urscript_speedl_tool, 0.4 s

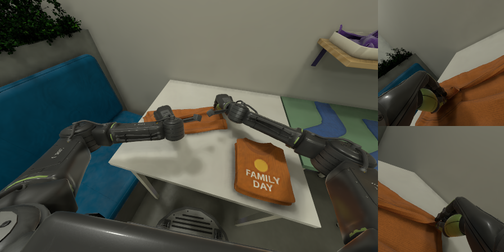R 152 458 535, -7 89 46, -9 -46 88, 0, tips 15 42 124, 22 52 126, 4 49 126, -13 49 122, -28 50 109. L -106 449 434, -16 90 40, 37 43 -82, 0, tips 14 -40 124, 21 -52 126, 4 -50 125, -13 -49 122, -28 -51 110. Base. Head 9 49. Camera 492, 0 75 66, 100 0 0

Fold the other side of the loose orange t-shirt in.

speedl(in_tool([0.003, -0.002, 0.004, 0.44, -0.01, 0.00]), a=5) # right
rq_move(196) # right
set_thumb([-0.007, -0.074, 0.018]) # right
set_index([0.002, 0.047, 0.001]) # right
set_middle([0.001, 0.045, 0.004]) # right
set_ring([0.001, 0.024, 0.000]) # right
set_little([-0.001, 0.029, 0.000]) # right
speedl(in_tool([-0.002, -0.001, 0.003, -0.36, 0.00, 0.05]), a=5) # left
rq_move(195) # left
set_thumb([-0.004, 0.072, 0.020]) # left
set_index([0.003, -0.053, 0.006]) # left
set_middle([-0.001, -0.040, 0.005]) # left
set_ring([0.003, -0.026, 0.000]) # left
set_little([0.006, -0.023, -0.002]) # left
set_base([0.000, 0.000, 0.000])
set_head([0.00, 0.00])
